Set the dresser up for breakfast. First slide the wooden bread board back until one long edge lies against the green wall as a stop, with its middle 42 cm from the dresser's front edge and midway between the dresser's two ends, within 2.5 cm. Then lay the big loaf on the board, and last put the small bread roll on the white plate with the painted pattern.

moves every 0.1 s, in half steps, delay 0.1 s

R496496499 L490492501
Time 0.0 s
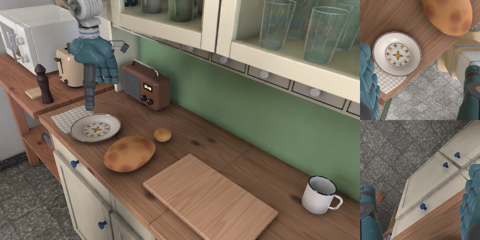C534 R517644283500600500499500600156t500404681i543593684m514593684r486593684l457593684e434580275 L430612460499600500501500400156t500597680i543407683m514407683r486407683l457407683e360511489

L490494496
L490496490499498496500
L492500477497494491500
L492502463496490490500
R496498496 L493506448492484486500
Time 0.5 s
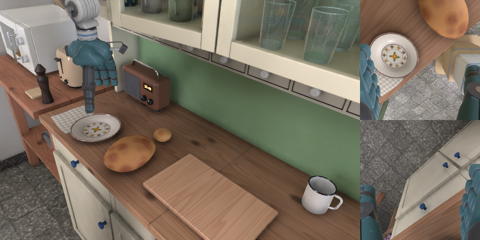C534 R517644284500600500499500600156t500404681i543593684m514593684r486593684l457593684e434580275 L430613456503600498504498400156t500597680i543407683m514407683r486407683l457407683e360510489

L496506436485478484500
L498506429477472486500
L502506428472466486500
L506504432468462487500
L512500441466462491500
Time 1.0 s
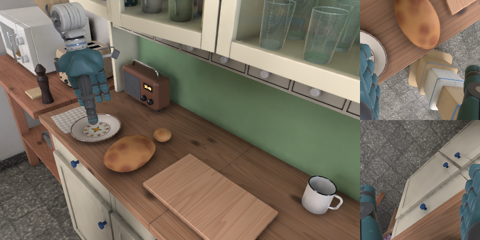C534 R517644283500600500499500600156t500404681i543593684m514593684r486593684l457593684e434580275 L432617438518597483528479406156t500597680i543407683m514407683r486407683l457407683e357517490

L516496448465462493500
L517496455463460497500
L519496462463460500500
L523494466463462500500
L524494470462462501500
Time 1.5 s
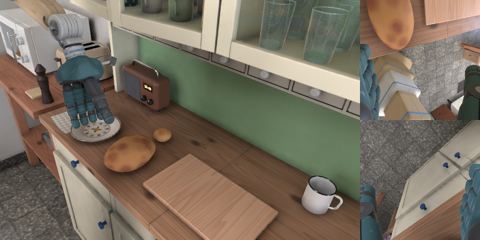C534 R517644283500600500499500600156t500404681i543593684m514593684r486593684l457593684e434580275 L438617424532587461558450435156t500597680i543407683m514407683r486407683l457407683e350533491

L526494475460462503500
L527494479460464505500
L527492482460464505500
L528492483460464505500
L528492486459466507500
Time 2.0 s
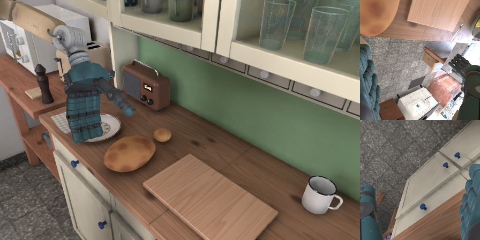C534 R517644283500600500499500600156t500404681i543593684m514593684r486593684l457593684e434580275 L447616418545570445576437482156t500597680i543407683m514407683r486407683l457407683e343550489

L530490487459468507500
L530492490459468507500
L531492492458468508500
L530492493456468507500
L530490496456470507500
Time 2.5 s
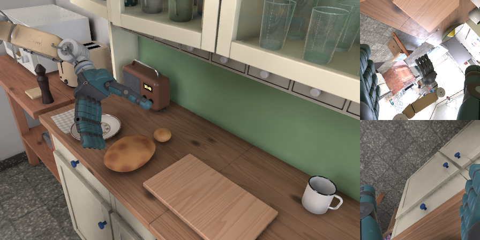C534 R517644283500600500499500600156t500404681i543593684m514593684r486593684l457593684e434580275 L456615415559550437579446530156t500597680i543407683m514407683r486407683l457407683e338568482

L530492496456470507500
L531492500456472507500
L530492502456472507500
L530492502455472505500
L530494504453472507500
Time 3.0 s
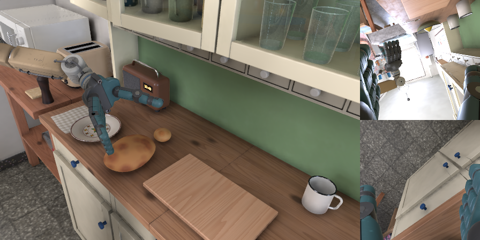C534 R517644283500600500499500600156t500404681i543593684m514593684r486593684l457593684e434580276 L465613415574527438567473569156t500597680i543407683m514407683r486407683l457407683e335585471

L530494507453474507500
L530494507455474505500
L530496510455474505500
L528498511452474505500
L527500513452474505500
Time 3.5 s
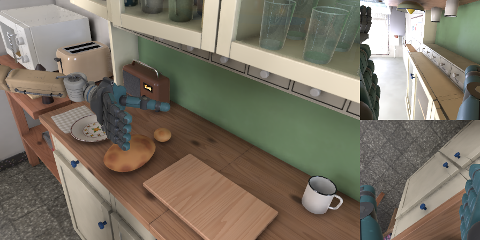C534 R517644283500600500499500600156t500404681i543593684m514593684r486593684l457593684e434580276 L475612417587507451548513587156t500597680i543407683m514407683r486407683l457407683e334599457

L527500513453476507500
L525502514455476505500
L525504514453474507500
L525508514453474507500
L525508514452476505500
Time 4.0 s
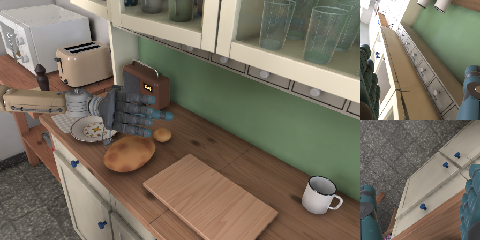C534 R517644283500600500499500600156t500404681i543593684m514593684r486593684l457593684e434580276 L483613422596495473525555580156t500597680i543407683m514407683r486407683l457407683e336609442

L525512514452476505500
L523514514453478507500
L517512509462482507500
L510506504476488504500
L503506503486492503500
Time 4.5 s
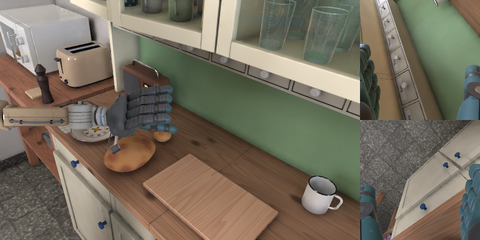C534 R517644283500600500499500600156t500404681i543593684m514593684r486593684l457593684e434580276 L490617426600494495508584554156t500597680i543407683m514407683r486407683l457407683e340616428

L503506503489494503500
L503504503489494503500
L503500503490496501500
L500498500
hold
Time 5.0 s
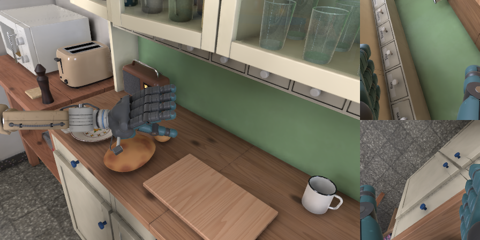C534 R517644283500600500499500600156t500404681i543593684m514593684r486593684l457593684e434580276 L491618427600495500504589545156t500597680i543407683m514407683r486407683l457407683e342617424

hold
hold
hold
L496498499
hold
L496496499
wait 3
L503500503496496501500
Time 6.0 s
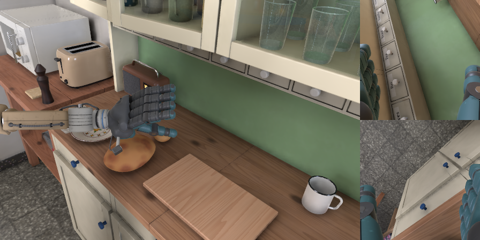C534 R517644283500600500499500600156t500404681i543593684m514593684r486593684l457593684e434580276 L491618426600495500504589545156t500597680i543407683m514407683r486407683l457407683e341617424

L508502506490492501500
L520506509480486506500
L528512511470480507500
L534518506460478508500
L535518502455478508500
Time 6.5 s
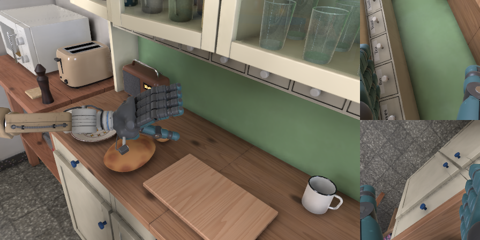C534 R517644283500600500499500600156t500404681i543593684m514593684r486593684l457593684e434580276 L495620429599500510497595531156t500597680i543407683m514407683r486407683l457407683e346618420

L534520492452480511500
L533524482450482512500
L530524470449486511500
L527526465449488511500
L524528456450488512500
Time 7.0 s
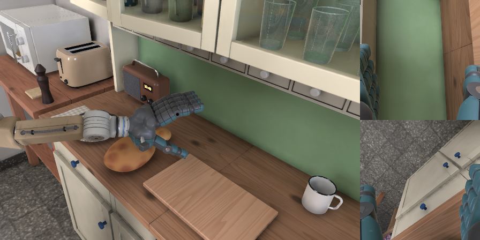C534 R517644283500600500499500600156t500404681i543593684m514593684r486593684l457593684e434580276 L505627426596518524486598484156t500597680i543407683m514407683r486407683l457407683e359620409

L523528449452490514500
L519530442452492517500
L515534438453494518500
L509538432455496520500
L506542429456496521500
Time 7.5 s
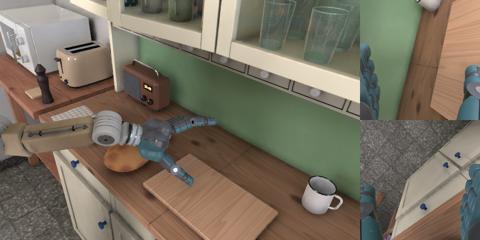C534 R517644283500600500499500600156t500404681i543593684m514593684r486593684l457593684e434580276 L512637412589541519477577441156t500597680i543407683m514407683r486407683l457407683e370619400

L500546426456496524500
L493546425459498524500
L488542431464498524500
L485536442472500522500
L486524460480500517500
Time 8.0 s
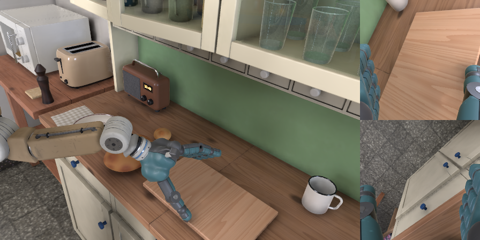C534 R517644283500600500499500600156t500404681i543593684m514593684r486593684l457593684e433580276 L511651392577564502467543416156t500597680i543407683m514407683r486407683l457407683e377618394

L489516477487500510500
L493504490
L496498499
hold
hold
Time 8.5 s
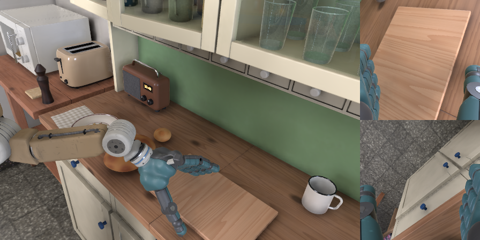C534 R517644283500600500499500600156t500404681i543593684m514593684r486593684l457593684e433580276 L509655385572570495464530412156t500597680i543407683m514407683r486407683l457407683e379617393

hold
hold
L500496503
L499494504
hold
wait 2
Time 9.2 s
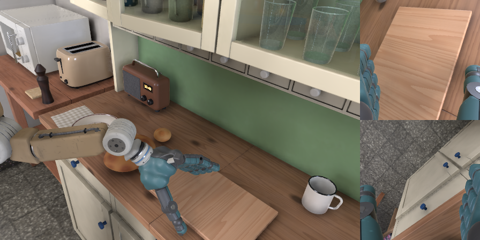C534 R517644283500600500499500600156t500404681i543593684m514593684r486593684l457593684e433580276 L510655386572570495464531412156t500597680i543407683m514407683r486407683l457407683e379617394

L497500500
L497504500
L497506500
L497506500
L497506500
L497506500
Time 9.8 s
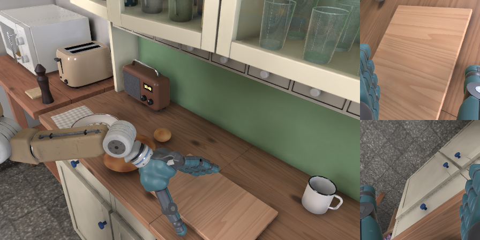C534 R517644283500600500499500600156t500404681i543593684m514593684r486593684l457593684e433580276 L510656386572569495464531412156t500597680i543407683m514407683r486407683l457407683e379617394

L499506501
L499506501
L499496501
hold
hold
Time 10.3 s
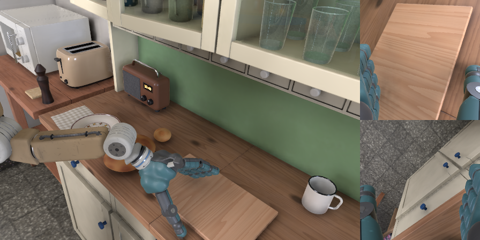C534 R517644283500600500499500600156t500404681i543593684m514593684r486593684l457593684e433580276 L510658386572570494464530412156t500597680i543407683m514407683r486407683l457407683e379617394

hold
hold
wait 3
L499496501
L501496507
L506494514
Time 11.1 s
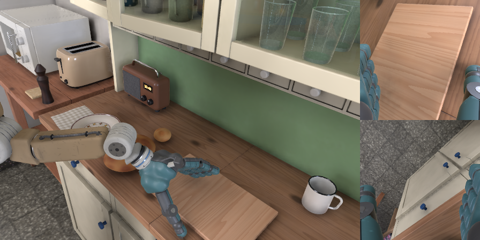C534 R517644283500600500499500600156t500404681i543593684m514593684r486593684l457593684e433580276 L510658386572570495464530412156t500597680i543407683m514407683r486407683l457407683e379617394

L510496521
L511496528
L514496534
L518496538500502500500
L524496544
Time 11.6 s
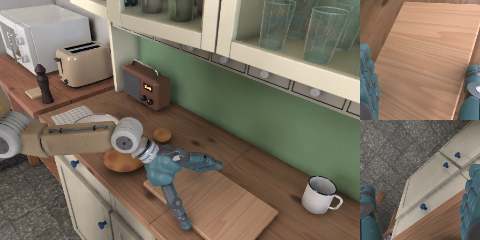C534 R517644283500600500499500600156t500404681i543593684m514593684r486593684l457593684e433580276 L513658392571570494464530412156t500599679i543407683m514407683r486407683l457407683e382617400

L525496548
L527496550t500496502
L525496551
L525496551t500495502
L525496548t500495503
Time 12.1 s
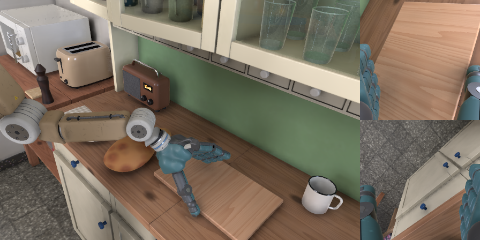C534 R517644283500600500499500600156t500404681i543593684m514593684r486593684l457593684e433580275 L521658405571570493463530412156t500599679i543407683m514407683r486407683l457407683e389614412

R494496500 L525494548t500495503
L525494548t500495503
L525496548t500494503
L525496548
L525496548t500494502
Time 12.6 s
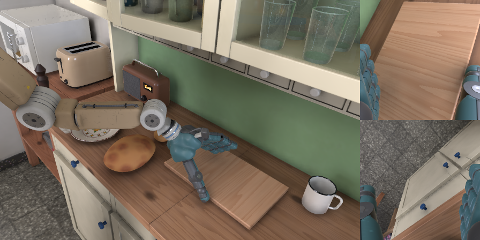C534 R517644283500600500499500600156t500404681i543593684m514593684r486593684l457593684e433580275 L528658417571570493463530412156t500597680i543407683m514407683r486407683l457407683e397609422

L524496547
L524496547
L524496547
L525494545t500497501
L525494545
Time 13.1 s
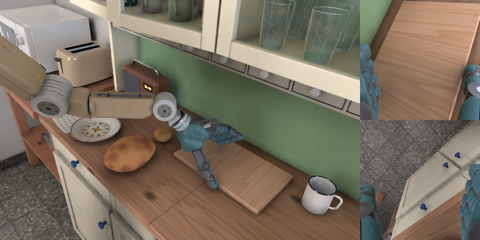C534 R517644283500600500499500600156t500404681i543593684m514593684r486593684l457593684e433580275 L536658430571570493463530412156t500595681i543407683m514407683r486407683l457407683e404602429

L521496541t500498501
L517494534t500498501
L511494523
L506494517t500498501
hold
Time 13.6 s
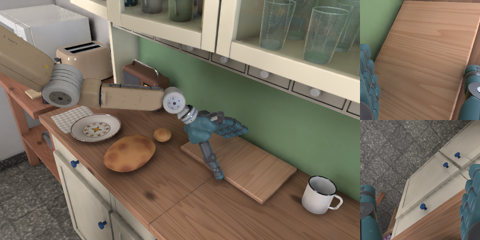C534 R517644283500600500499500600156t500404681i543593684m514593684r486593684l457593684e433580275 L541658439571570493463530412156t500596680i543407683m514407683r486407683l457407683e412595432

hold
L496496496
hold
L497496497
L500496500t500499501
L501494504
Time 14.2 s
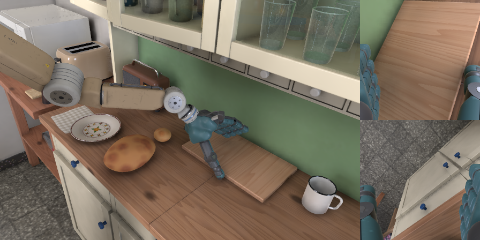C534 R517644283500600500499500600156t500404681i543593684m514593684r486593684l457593684e433580275 L542658440571570494463530412156t500595681i543407683m514407683r486407683l457407683e413595433

L504494507t500499501
L504494507
L503494509
L503494509
L503494509
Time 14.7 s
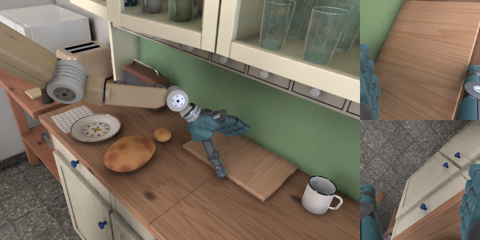C534 R517644283500600500499500600156t500404681i543593684m514593684r486593684l457593684e433580275 L544658442571570493463530412156t500599679i543407683m514407683r486407683l457407683e415592433

L503494511t500495502
L504494513t500494503
L506494514t500492504
L504492516t500490505
L506492517t500487506
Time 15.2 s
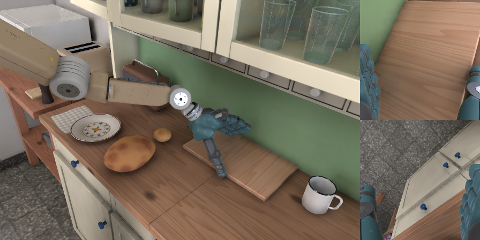C534 R517644283500600500499500600156t500404681i543593684m514593684r486593684l457593684e433580275 L545658444571570492462529412156t500603677i543407683m514407683r486407683l457407683e419589433

L507492518t500485507
L493494499500500500500t500482508
L492492497503498497500t500480509
Lt500481508
Lt500482507
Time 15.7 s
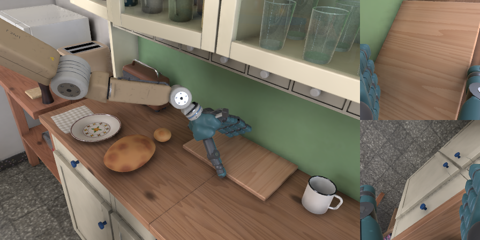C534 R517644283500600500499500600156t500404681i543593684m514593684r486593684l457593684e433580276 L544658443570571491461528412156t500600678i543407683m514407683r486407683l457407683e419589433

L500492508
Lt500483507
L500490511506496497500
L499488510
L493484507504494496500t500483507
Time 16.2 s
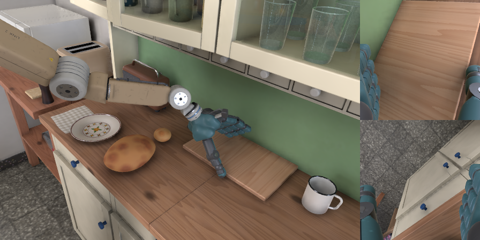C534 R517644283500600500499500600156t500404681i543593684m514593684r486593684l457593684e433580275 L544658442570571492461528412156t500597679i543407683m514407683r486407683l457407683e418590433

L482476504504490496500t500483507
L469470503503488497500
L451464498500482500500
L438456494497476503500t500503499
L425448492496472501500t500511496
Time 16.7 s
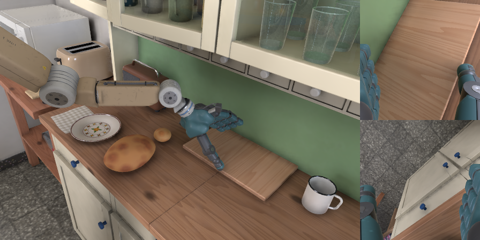C534 R517644284500600500499500600156t500404681i543593684m514593684r486593684l457593684e433580275 L536652443571571500472528408150t500583686i543407683m514407683r486407683l457407683e408597435

R494496497 L419448495494468503500t500513495
L415456497494466506500
L415464497494466506500
L414476495493466504500
R496496499 L412482494494464503500
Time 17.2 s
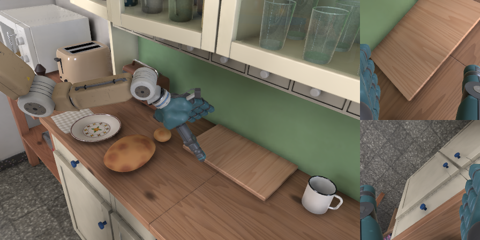C534 R517644283500600500499500600156t500404681i543593684m514593684r486593684l457593684e433580275 L515641443566573517500523403156t500595681i543407683m514407683r486407683l457407683e391607436

L411488492496464504500
L411492492494466506500
L411494492494466506500
L410496494494464506500
L408496492494464506500
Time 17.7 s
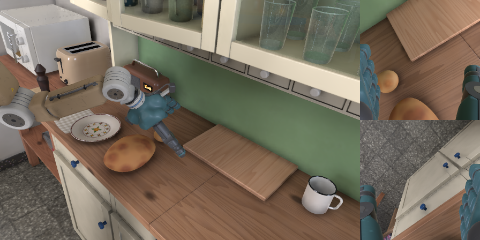C534 R517644283500600500499500600156t500404681i543593684m514593684r486593684l457593684e433580275 L491639442555577533530518406156t500596681i543407683m514407683r486407683l457407683e377614429

L410494494494464506500
L412494494494466506500
L417494495494468506500
L426496494496470504500
L439496495496474504500
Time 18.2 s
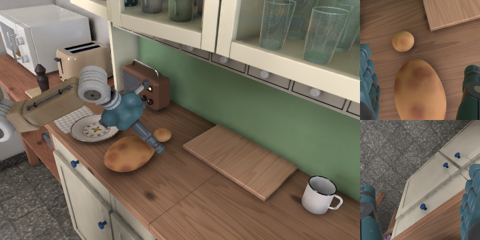C534 R517644283500600500499500600156t500404681i543593684m514593684r486593684l457593684e433580276 L468638441540581543557515419156t500596681i543407683m514407683r486407683l457407683e367618419

L456496495497482503500
L470496498497490503500
L483498500500494503500
hold
hold
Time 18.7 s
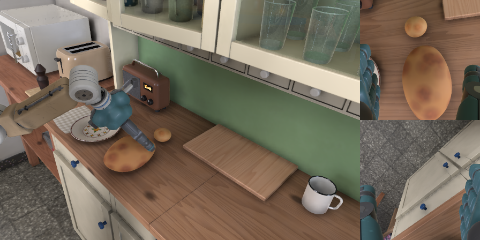C534 R517644283500600500499500600156t500404681i543593684m514593684r486593684l457593684e434580276 L460638440533582546566515426156t500596681i543407683m514407683r486407683l457407683e363619414

hold
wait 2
L497496497
hold
L497496497
L497498497
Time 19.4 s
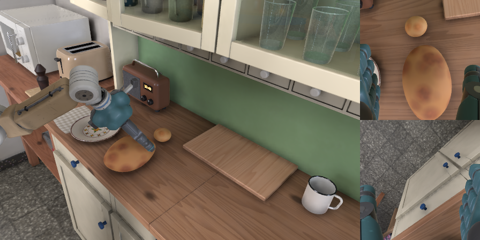C534 R517644283500600500499500600156t500404681i543593684m514593684r486593684l457593684e434580276 L460638440533582546566515426156t500596681i543407683m514407683r486407683l457407683e363620413

hold
hold
L496502499497502500500t500496499i500505500m500505500r500505500l500505500
L494512497
L492524497494502500500i500505500m500505500r500505500l500505500
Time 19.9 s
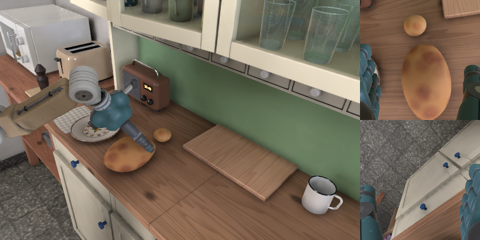C534 R517644283500600500499500600156t500404681i543593684m514593684r486593684l457593684e434580276 L460639440533583545565514426156t500594681i543409684m514409684r486409684l457409684e363620414

L490536496492504500500t500497499i500504500m500504500r500504500l500504500
L490546496492504500500t500499500i500501500m500501500r500501500l500501500
L490552496494504500500t500495502i500502501m500502501r500502501l500502501
L493548496t500499501i500500499m500500499r500500499l500500499
L496544496497502500500t500495501i500502500m500502500r500502500l500502500
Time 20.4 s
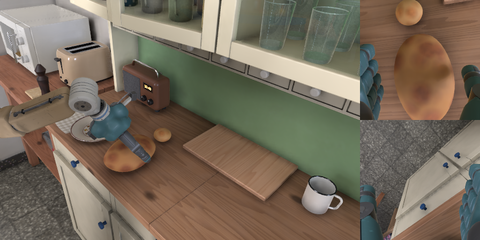C534 R517644283500600500499500600156t500404681i543593684m514593684r486593684l457593684e434580276 L458651439534585539563510423150t500589681i543414684m514414684r486414684l457414684e357620415

L496536496t500492502i500503501m500503501r500503501l500503501
L496526499t500501499i500502500m500502500r500502500l500502500
L497514500t500497499i500507500m500507500r500507500l500507500
L499506499t500493498i500510499m500510499r500510499l500510499
Lt500497499i500498499m500498499r500498499l500498499
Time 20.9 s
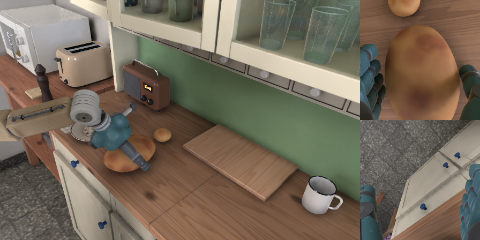C534 R517644283500600500499500600156t500404681i543593684m514593684r486593684l457593684e434580276 L458659438535586538563509423139t500585682i543420684m514420684r486420684l457420684e353620413

L497498500t500497500i500499500m500499500r500499500l500499500
Lt500500499i500502500m500502500r500502500l500502500
Lt500494499i500511500m500511500r500511500l500511500
Lt500489500i500511500m500511500r500511500l500511500
Lt500488500i500511500m500511500r500511500l500511500
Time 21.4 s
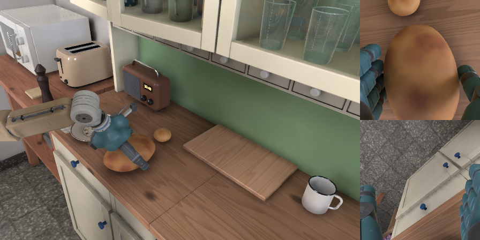C534 R517644283500600500499500600156t500404681i543593684m514593684r486593684l457593684e434580276 L458659438535586538563509423127t500579680i543427684m514427684r486427684l457427684e353620413

Lt500488500i500512500m500512500r500512500l500512500
Lt500488500i500512500m500512500r500512500l500512500
Lt500501500i500512500m500512500r500512500l500512500
Lt500497501i500501500m500501500r500501500l500501500
Lt500491501i500501500m500501500r500501500l500501500
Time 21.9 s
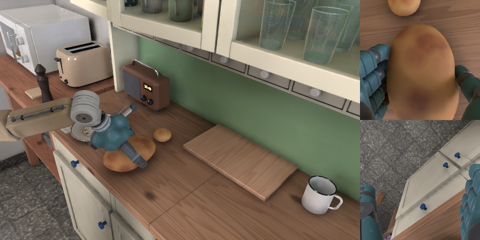C534 R517644283500600500499500600156t500404681i543593684m514593684r486593684l457593684e434580276 L457659439535586538563509423105t500572680i543441684m514441684r486441684l457441684e353620413

Lt500485501i500502500m500502500r500502500l500502500
Lt500485501
L499494499
L499488499t500489500i500505500m500505500r500505500l500505500
L497476500
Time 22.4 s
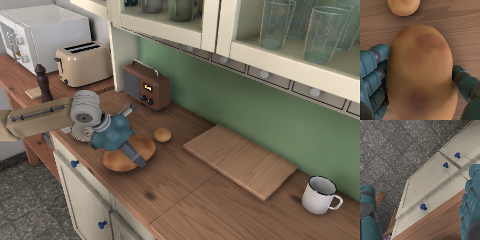C534 R517644283500600500499500600156t500404681i543593684m514593684r486593684l457593684e434580276 L458659438535586538563509423098t500564681i543440684m514440684r486440684l457440684e353620413

L497466500t500491500i500505500m500505500r500505500l500505500
L499458499t500490500i500506500m500506500r500506500l500506500
L499452496
L497456497t500490500i500506500m500506500r500506500l500506500
L499470499
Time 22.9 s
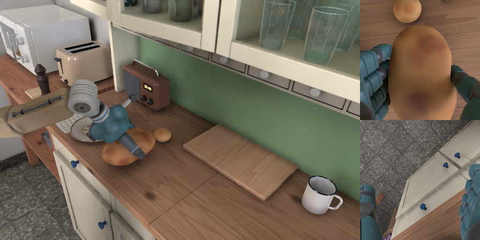C534 R517644283500600500499500600156t500404681i543593684m514593684r486593684l457593684e434580276 L458650438535586538563509423091t500560681i543444684m514444684r486444684l457444684e355620415

L499484499t500490500i500505500m500505500r500505500l500505500
L499490499i500505500m500505500r500505500l500505500
Li500505500m500505500r500505500l500505500
Lt500490499i500505499m500505499r500505499l500505499
Li500505499m500505499r500505499l500505499
L501494499i500505500m500505500r500505500l500505500
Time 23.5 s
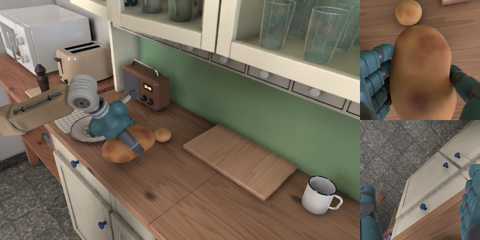C534 R517644283500600500499500600156t500404681i543593684m514593684r486593684l457593684e433580276 L458648438535586538563509423084t500557681i543447683m514447683r486447683l457447683e357620416

L511494500i500505500m500505500r500505500l500505500
L525492503501502499500t500495500i500504500m500504500r500504500l500504500
L541492505501506499500t500496500
L557490506503508497500t500497500i500503500m500502500r500503500l500503500
L572488510504508496500t500498500i500502500r500502500l500502500
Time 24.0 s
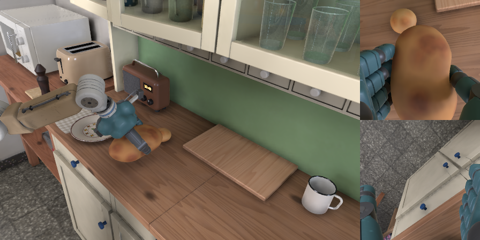C534 R517644283500600500499500600156t500404681i543593684m514593684r486593684l457593684e434580276 L465647440536585538561510421082t500557680i543449684m514449684r486449684l457449684e362619419

L582488512504508496500
L588488512503508497500t500497500
L588488512503510494500t500497500
L588488512503510494500t500496500
L588492512503510494500t500494500
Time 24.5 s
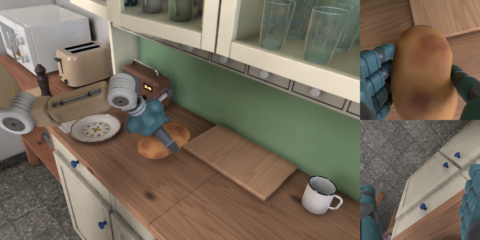C534 R517644283500600500499500600156t500404681i543593684m514593684r486593684l457593684e433580275 L489646443542583538554511417085t500559680i543449684m514449684r486449684l457449684e380615424

L590492512504510493500i500503500m500503500r500503500l500503500
L589494513506510494500t500493500
L590494512504510496500
L589494510503510494500t500494500
L589494510504510493500
